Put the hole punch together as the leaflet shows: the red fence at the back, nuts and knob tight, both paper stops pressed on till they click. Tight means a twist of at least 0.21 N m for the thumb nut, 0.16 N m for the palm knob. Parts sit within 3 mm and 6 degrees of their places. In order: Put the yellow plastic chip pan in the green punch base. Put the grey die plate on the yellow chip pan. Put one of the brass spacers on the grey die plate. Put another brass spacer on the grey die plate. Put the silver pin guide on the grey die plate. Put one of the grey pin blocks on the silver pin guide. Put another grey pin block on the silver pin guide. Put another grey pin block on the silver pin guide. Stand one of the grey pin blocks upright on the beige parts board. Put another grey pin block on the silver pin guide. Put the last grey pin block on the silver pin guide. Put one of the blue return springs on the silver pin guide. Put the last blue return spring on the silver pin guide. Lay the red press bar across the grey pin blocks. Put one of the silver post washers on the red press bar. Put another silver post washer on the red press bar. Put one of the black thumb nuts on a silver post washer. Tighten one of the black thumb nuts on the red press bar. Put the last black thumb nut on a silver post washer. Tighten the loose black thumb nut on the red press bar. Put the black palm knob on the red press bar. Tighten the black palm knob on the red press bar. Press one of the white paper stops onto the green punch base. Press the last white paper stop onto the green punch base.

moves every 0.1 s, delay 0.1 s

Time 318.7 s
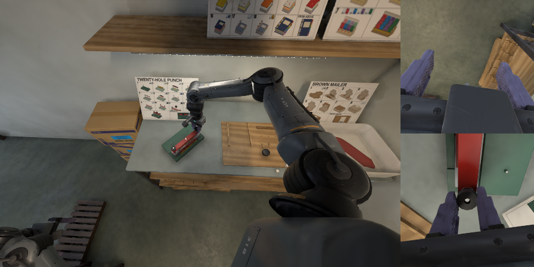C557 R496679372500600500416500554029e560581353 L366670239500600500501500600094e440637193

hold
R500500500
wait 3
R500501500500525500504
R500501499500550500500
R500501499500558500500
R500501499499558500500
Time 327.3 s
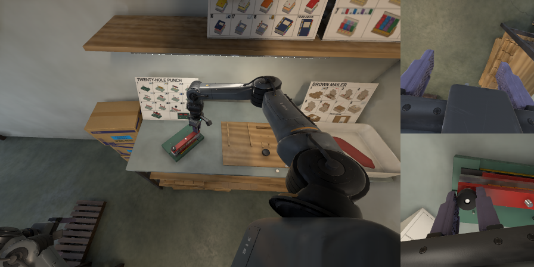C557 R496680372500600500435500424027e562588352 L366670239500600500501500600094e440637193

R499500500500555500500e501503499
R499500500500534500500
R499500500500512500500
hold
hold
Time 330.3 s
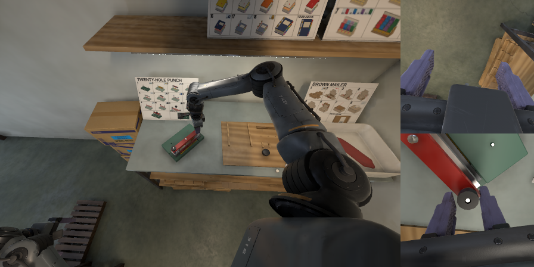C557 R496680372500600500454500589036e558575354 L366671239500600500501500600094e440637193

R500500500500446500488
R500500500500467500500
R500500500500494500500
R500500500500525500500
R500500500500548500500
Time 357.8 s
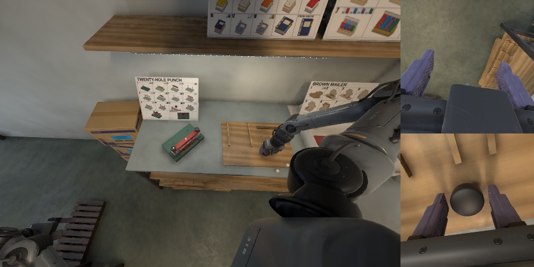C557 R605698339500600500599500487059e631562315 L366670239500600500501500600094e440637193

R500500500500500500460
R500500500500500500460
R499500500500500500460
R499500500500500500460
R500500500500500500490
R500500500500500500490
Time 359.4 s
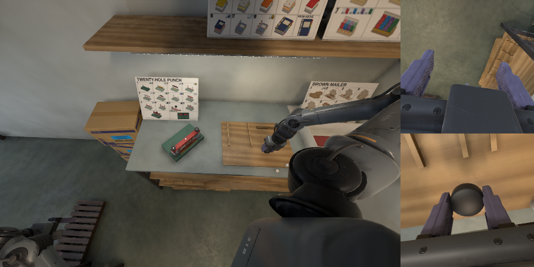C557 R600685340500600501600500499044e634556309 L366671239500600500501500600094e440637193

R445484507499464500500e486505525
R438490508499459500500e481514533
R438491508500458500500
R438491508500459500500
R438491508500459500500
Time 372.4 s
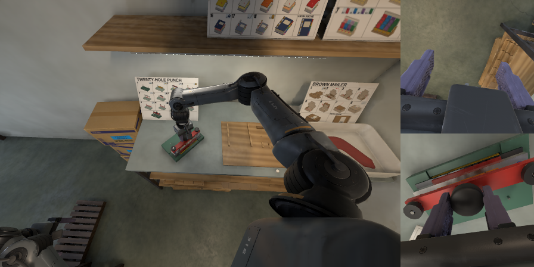C557 R479676356500600500419500442044e547584352 L366670239500600500501500600094e439637193

hold
hold
hold
R500500500
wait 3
R500500499500500500514
R499501498500499500508
R498501498500493500500
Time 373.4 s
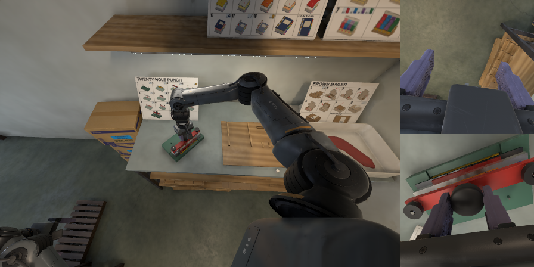C557 R479676356500600500418500442044e548584352 L366670239500600500501500600094e440637193

R499500497500474500500
R500499499500454500500
R500499501500444500500
R499499501500442500500e498490500
R500500500500441500500
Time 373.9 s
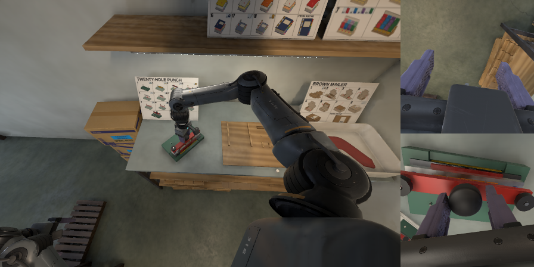C557 R479676355500600500476500403052e546581352 L366670239500600500501500600094e440636193

R500500500500441500500
R501501500500441500500
R500500500500441500500e499490500
R500499500500441500500
R500499500500441500500
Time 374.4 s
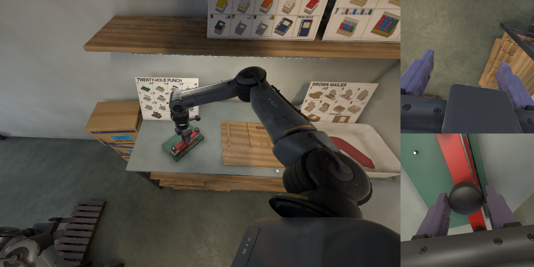C557 R479677355501600500577499437052e545577352 L366671239500600500501500600094e440637193

R500500500500441500500e496490500
R500500500500442500500
R500500500500442500500
R500500500500441500500e496489500
R500500500500441500500
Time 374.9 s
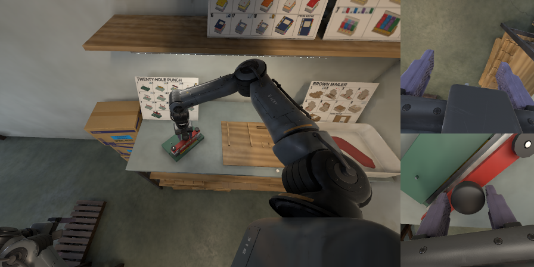C557 R479676355500600500591499542052e543571352 L366670239500600500501500600094e439636193

R500500500500441501500
R500500500500441500500
R500500500500441500500
R499500500500441500500e497495499
R501500500500441500500e501501500
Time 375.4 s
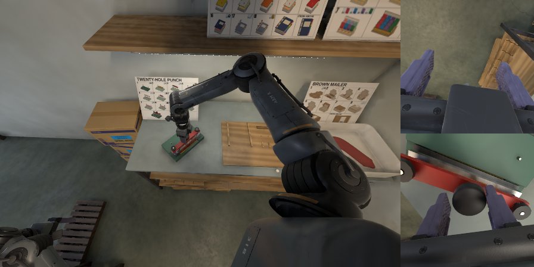C557 R479676355500600500501500600052e541567352 L366670239500600500501500600094e440637193

R500500500500441500500
R500500500500441500500e500500500
R499499500500441500500
R501500500500446500487
R500500500500467500500
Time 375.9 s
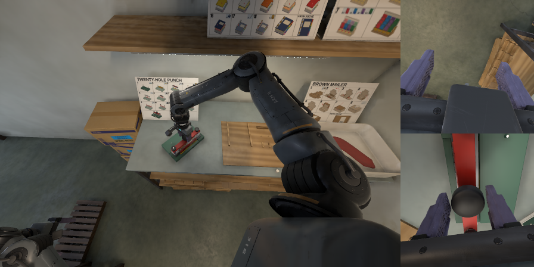C557 R479676355500600500411499545052e541566352 L366670239500600500501500600094e440637193

R500500500500494500500
R500500500500525500500
R500500500500548500500
R500501500500557500500
R501501500500559500500
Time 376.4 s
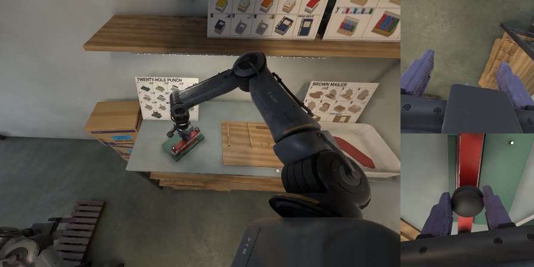C557 R479676355500600500428500570044e542569352 L366670239500600500501500600094e440637193

R501501500500559500494
R502501499500559500500
R502501498500559500500
R502501498499559500500
R502501497499559500500e501507501
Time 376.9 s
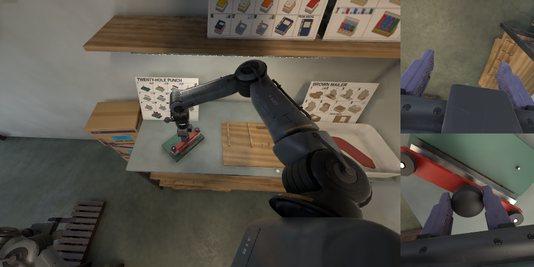C557 R478676356499600501532499595044e545576352 L366670239500600500501500600094e440637193

R502501496499559500500
R502501495499558500500
R501501495498558500500
R501501495498559500500
R500501494498559500500e502507499
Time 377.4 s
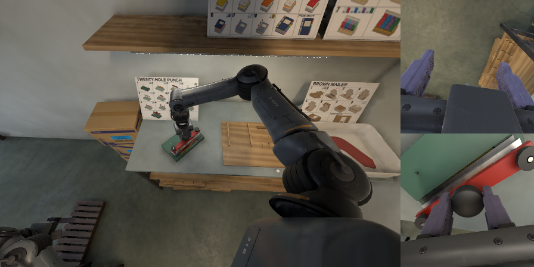C557 R479676357500600502599500512044e546579352 L366669239500600500501500600094e439636193

R499501494498559501500e500505500
R498501494499559501500
R498501494499558501500
R497501495499558501500e501502499
R496501495499559502500e500499500
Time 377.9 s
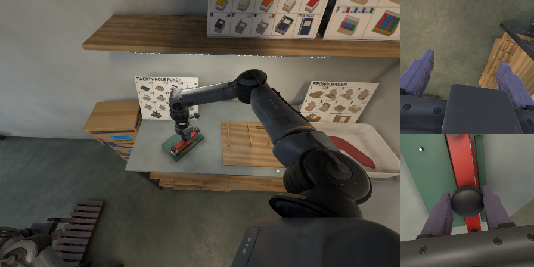C557 R480676356502600501554500416044e547582352 L366669239500600500501500600094e439636193

R496501496500559502500e501502500
R496501496500559502500e500500501
R496501497500559501500
R496501498500558501500
R496501499501554501500e501505499
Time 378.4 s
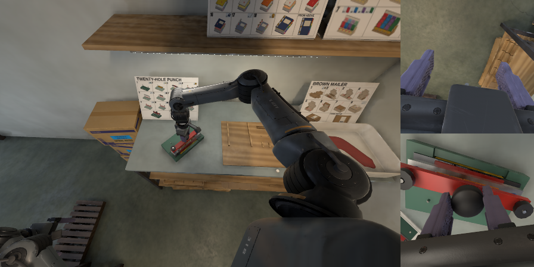C557 R480675355501600499447500415044e548583352 L366669239500600500501500600094e439636193

R496501499501534501500
hold
hold
R497501500500500501500
hold
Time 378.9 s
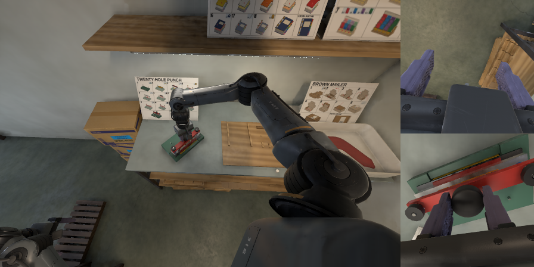C557 R480676355500600500417500444044e548584352 L366670239500600500501500600094e439637193

R499500500500500500500
hold
hold
hold
R500500500500500500500
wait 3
R500500500500500500514
R498500500500498500509
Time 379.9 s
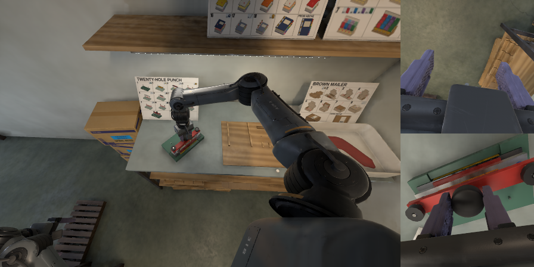C557 R480676355500600499417500444044e548584352 L366670239500600500501500600094e440637193

R497501500500493501500
R497501500500474501500
R500500500500454500500
R500499500500444500500
R500500500500442500500e496490501
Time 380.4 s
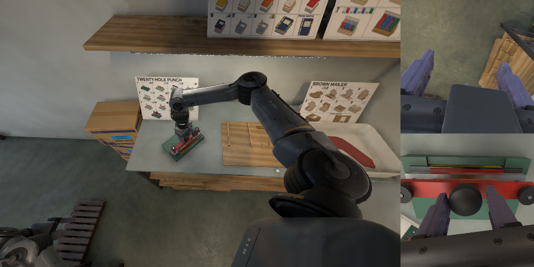C557 R479676355500600499464499407053e547583352 L366670239500600500501500600094e440637193

R500500500500441500500
R500500500500441500500
R500500500500441500500
R500500500500441500500e497491500
R500500500500441500500
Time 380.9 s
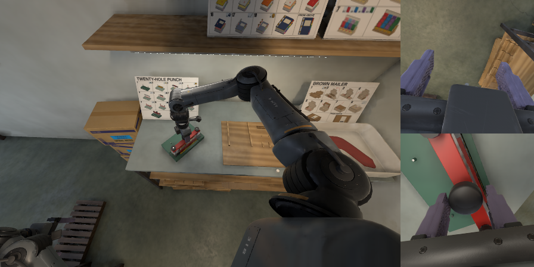C557 R479676355501600500568499427053e545578352 L366669239500600500501500600094e439636193

R500500500500441501500
R500500500500441501500e499489500
R500500500500441500500
R499500500500441500500
R500500500500442500500
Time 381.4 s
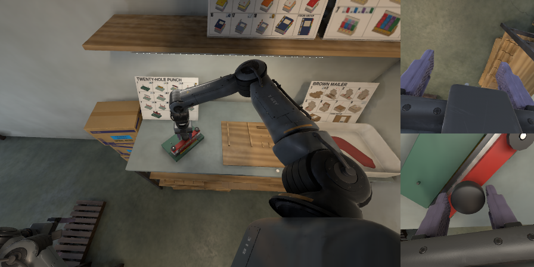C557 R479676355500600500595500530053e544573352 L366670239500600500501500600094e439637193

R501500500500441500500
R500500500500441500500e496489500
R499500500500441501500
R500500500500441501500
R501500500500441500500
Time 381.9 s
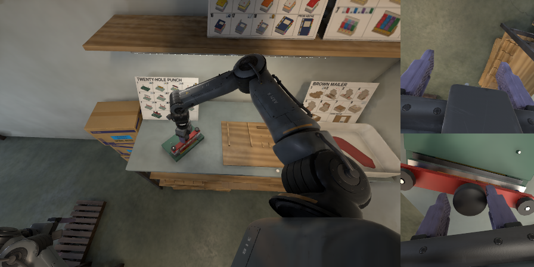C557 R479677355500600500514500599053e542568352 L366670239500600500501500600094e440637193

R500499500500441500500e497494499
R499500500500441500500e500502500
R500500500500442500500
R501500500500442500500
R499499500500445500487
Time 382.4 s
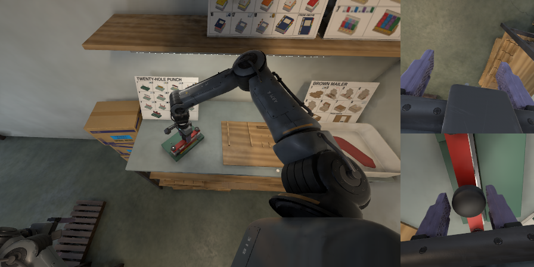C557 R479676355500600500417500556053e541565351 L366669239500600500501500600094e439636193

R500500500500467500500
R500500500500494500500
R501501500500525500500
R500500500500548500500
R500500500500557500500
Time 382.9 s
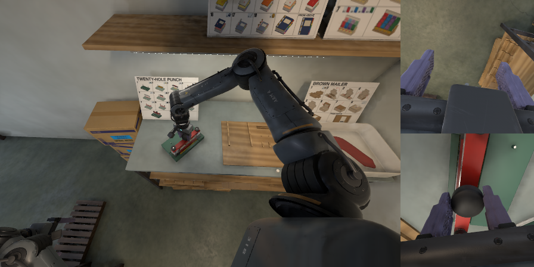C557 R479676355500600500422500563044e541566352 L366669239500600500501500600094e439636193

R501500500500559500500
R501500499500559500493e505509502
R501500499500560500504
R502500498500560500500
R502500498500559500500
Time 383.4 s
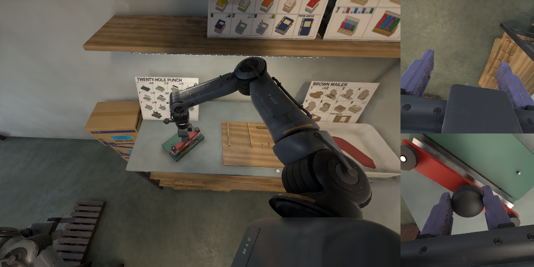C557 R478676356499600501523500597044e544573352 L366670239500600500501500600094e440637193

R502500497499559500500e503507501
R502500496499559499500
R501500495499559499500
R501500495499559500500
R500500495498559500500
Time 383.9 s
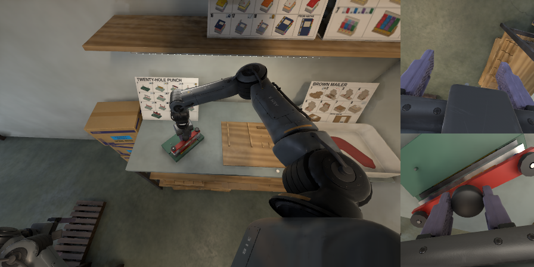C557 R479676356500600502598500522044e546578352 L366670239500600500501500600094e439637193

R500500494498559500500e500506500
R499500494498559501500e501505500
R498500494499559501500
R498500495499559501500
R497500495499559501500
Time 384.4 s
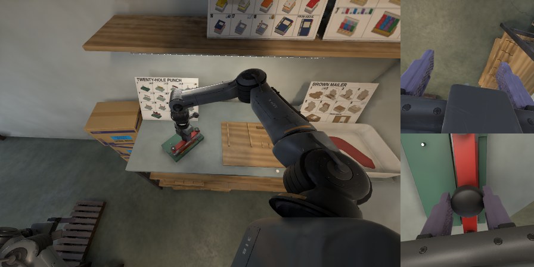C557 R480677356501600501562500421044e546582352 L366670239500600500501500600094e439637193

R497500495499559502500e503504500
R496500496500559502500e502499500
R496500497500559501500
R496500497500559501500e500502500
R496500498500559501500e499496501
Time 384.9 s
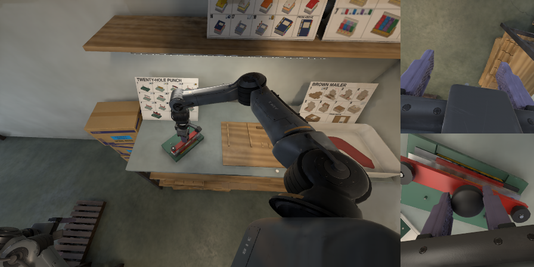C557 R480677356501600500456500410044e547584352 L366670239500600500501500600094e440637193

R496500499500555501500e500500500
R496500499501534501500e500501500
R497500500501512501500e500501500
hold
R497500500
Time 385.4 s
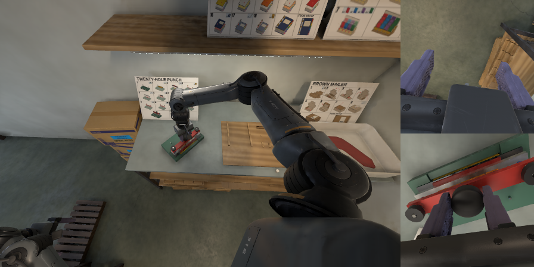C557 R480677355501600500416500445044e547583352 L366670239500600500501500600094e439636193

R499500500500500500500
hold
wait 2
R498500500500499500514
R497500500500494501509
R497500500500474501500
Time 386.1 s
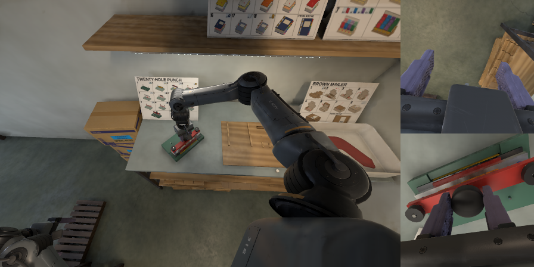C557 R479677355500600500418500442044e547583352 L366670239500600500501500600094e439637193

R497500500500453501500
R497500500500444501500
R499501499500441500500e496491500
R500500500500441500500
R500500501500441500500
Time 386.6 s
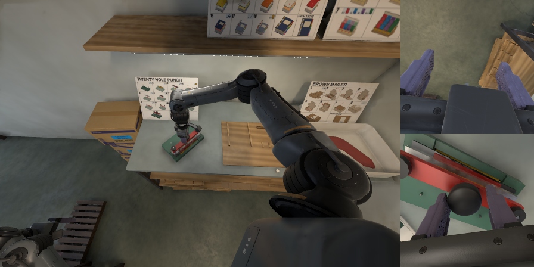C557 R479677355500600500505500400053e546581352 L366670239500600500501500600094e440637193

R500500500500441500500e498491500
R500500500500441500500
R500500500500441500500
R500500500500441500500e496490500
R501500500500441500500
